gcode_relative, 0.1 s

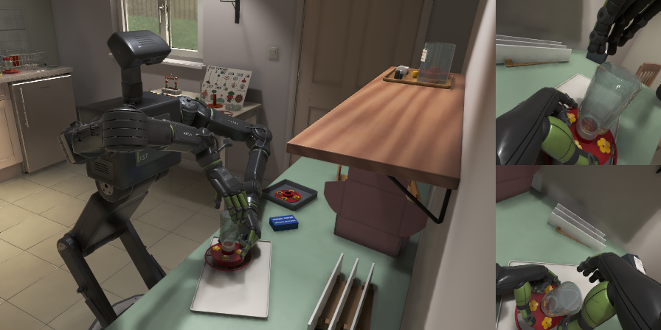R 419 -24 174, 0 2 -100, 99 -11 -1, 87, tips 16 -5 124, 21 97 126, 4 96 126, -13 89 122, -27 92 108. L 421 -12 43, -22 -78 -59, -95 30 -3, 60, tips 16 5 124, 15 -97 126, 6 -43 74, -10 -41 66, -21 -39 60. Base. Camera 945 -851 741, -46 80 -39, 86 51 4

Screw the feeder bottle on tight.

T1 G91 G1 X-1.5 Y-16.0 Z8.2 A-0.1 B0.0 C4.1 S91.4
T1 M100 (thumb) -0.3 1.3 -0.1
T2 G91 G1 X2.5 Y9.2 Z3.6 A1.1 B0.2 C0.0 S62.5
T2 M100 (thumb) -0.9 -0.5 0.5
